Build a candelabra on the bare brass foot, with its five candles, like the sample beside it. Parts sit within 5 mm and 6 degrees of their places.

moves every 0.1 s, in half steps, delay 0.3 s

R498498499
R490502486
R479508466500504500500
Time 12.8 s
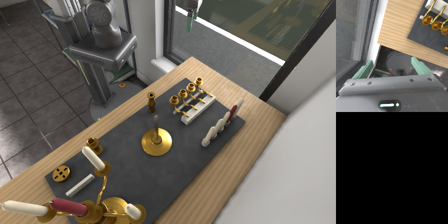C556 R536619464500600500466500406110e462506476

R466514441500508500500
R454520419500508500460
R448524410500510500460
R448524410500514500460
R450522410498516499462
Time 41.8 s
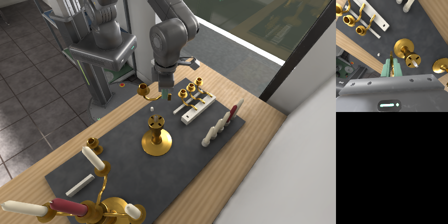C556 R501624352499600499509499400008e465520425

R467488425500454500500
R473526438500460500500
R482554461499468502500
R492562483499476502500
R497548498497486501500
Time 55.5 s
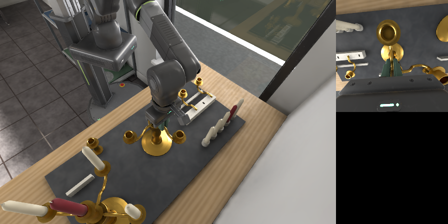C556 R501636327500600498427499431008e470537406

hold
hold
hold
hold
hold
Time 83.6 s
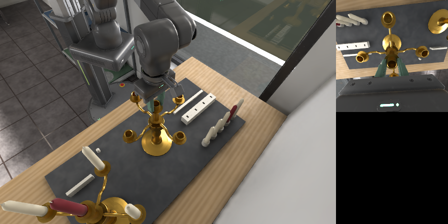C556 R495615333499600500427500432041e462526415

hold
hold
R498472503500500500486
R505448503
R529448502
R557466500
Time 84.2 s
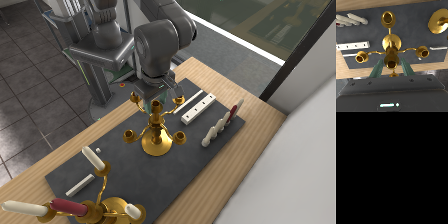C556 R495615333499600500427500432050e462526415

R581492499
R595516498
R600530499
R597534500498500499500
R595540498
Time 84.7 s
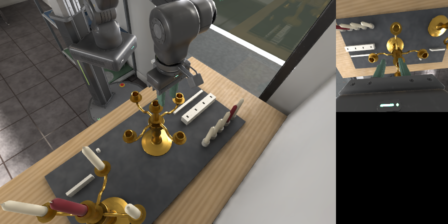C556 R506605333499600501427500432036e468528415

R593546499
R585556499
R578564500
R563576502
R547582501
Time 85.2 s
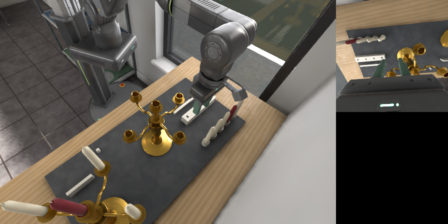C556 R531615332499600500427499432036e485545409

R525566502
R511546502
R501524503
R498512503
hold
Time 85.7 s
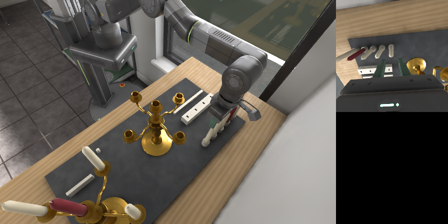C556 R549635331499600500427499432036e496564406

hold
hold
hold
R499520502501500498500
R498544503499500497500
R498550503
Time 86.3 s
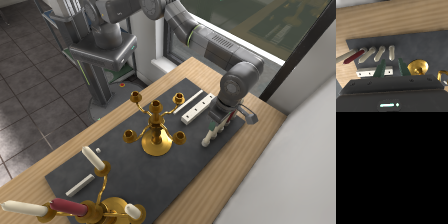C556 R550641331499600500427500432036e496565405

R500540504
R501534503
R499526502
R499512502
hold
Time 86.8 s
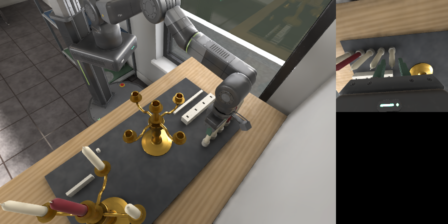C556 R550651332500600500427500432036e497568405

hold
R498498503500500500464
hold
hold
R499496502
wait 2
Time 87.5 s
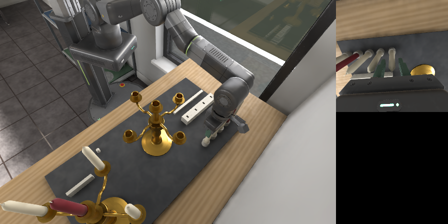C556 R550654332500600500427500432036e497569404

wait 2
R499476502
R499452502
R498432503
R496422502
R490408501
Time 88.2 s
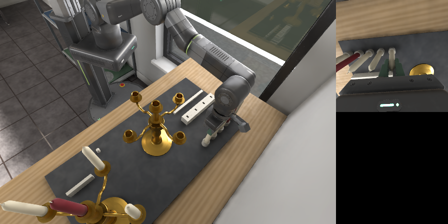C556 R550653331500600500427500432016e497569404

R482400498
R470400495501500498500
R458404492
R445410489503500499500
R436418488
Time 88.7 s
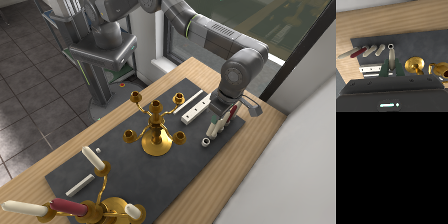C556 R547627331501600500427500432016e494560406

R424428485
R415438485
R408450480501500498500
R404460480
R402468479
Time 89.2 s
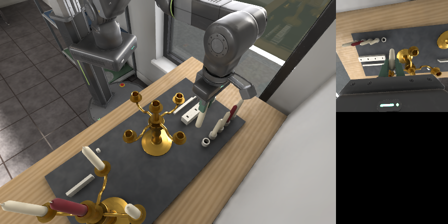C556 R530605327502600501427502432016e483548406

R401472481
R400476479503500499500
R401476478
R401478478
R401478481
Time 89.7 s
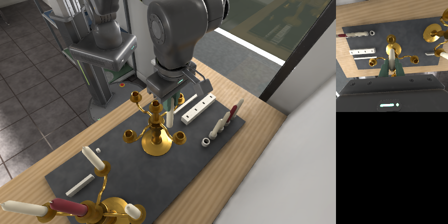C556 R503596320503600502427504432016e468537406

R409486483
R426500487500500500500
R456510491
R482512498
R496510502
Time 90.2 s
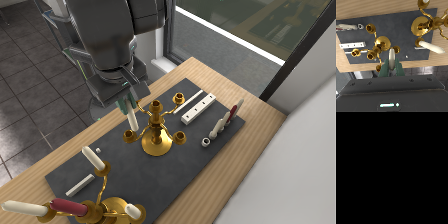C556 R479591315503600503427505432016e455532403

hold
hold
hold
R499502502
R500506500
R499506502
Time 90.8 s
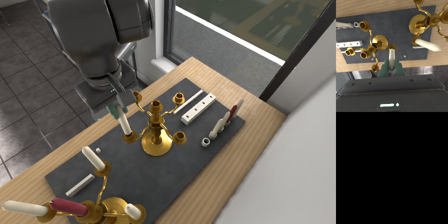C556 R473594313503600504427505432016e453532402

R499506502
R500506504
R500508504
R500510504
R499514502
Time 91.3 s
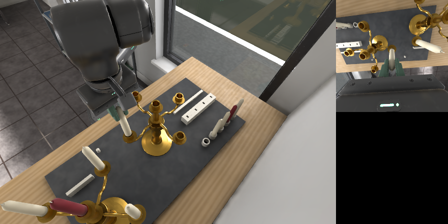C556 R473596313503600504427505432016e453533402

R501516503
R501516506501500498500
R500512504
hold
hold
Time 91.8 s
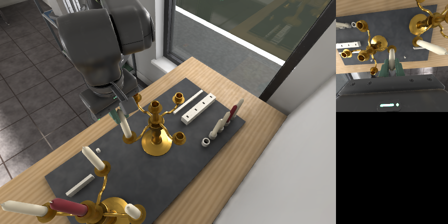C556 R473599313503600503427504432016e453533402

hold
R499506502502500497500
R496508500
R496508500504500498500
R499506502
R503504507495500504500
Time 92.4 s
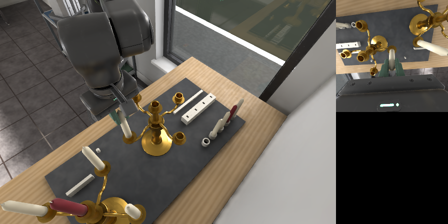C556 R473601313504600503427505432016e453533401

R505502510490500508520
R504500509
R501500503499500502500
R499500502
hold
